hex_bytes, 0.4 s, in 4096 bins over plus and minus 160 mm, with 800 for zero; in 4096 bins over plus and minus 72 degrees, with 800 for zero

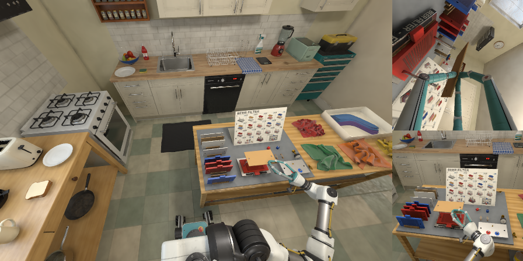R 479 818 355, -78 -5 62, 4 -100 -3, 0, tips 0 -9 199, 4 3 199, -4 3 199. Base. Camera 992, -1 79 61, 100 1 0

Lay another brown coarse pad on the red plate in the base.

7EE6B57FD7CC81F818F61800800800800800800800800800800800800
